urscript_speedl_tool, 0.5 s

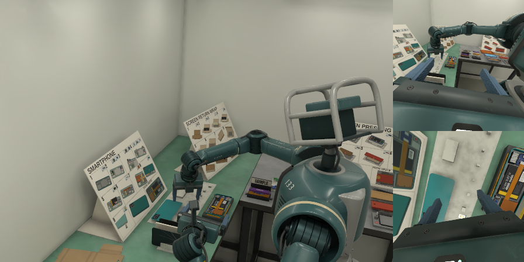R 8 868 1481, -5 95 32, 98 -1 19, 85. L 72 682 1076, 27 10 96, 96 10 -28, 110. Base. Camera 936, 2 36 93, 100 -6 0

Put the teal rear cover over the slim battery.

speedl(in_tool([0.029, -0.081, 0.018, -0.22, 0.02, 0.65]), a=5) # right
rq_move(58) # right
speedl(in_tool([0.000, 0.000, 0.000, 0.00, 0.00, 0.00]), a=5) # left
rq_move(0) # left
set_base([0.000, 0.000, 0.000])
